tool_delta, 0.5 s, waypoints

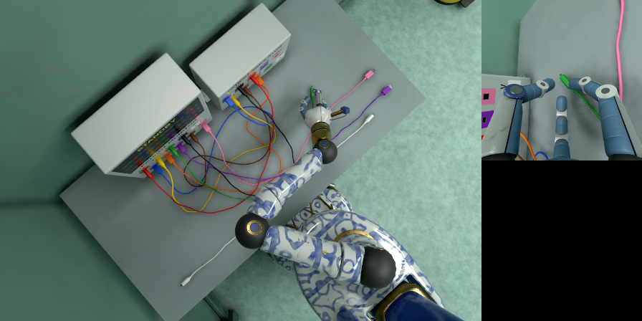R 249 1235 311, 0 59 81, -1 81 -59, 26, tips 0 -21 146, 18 11 147, -18 10 147. Base. Camera 1274, 0 100 8, 100 0 0

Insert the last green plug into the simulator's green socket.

R501507527500497498496t500503500i497498500m503498500
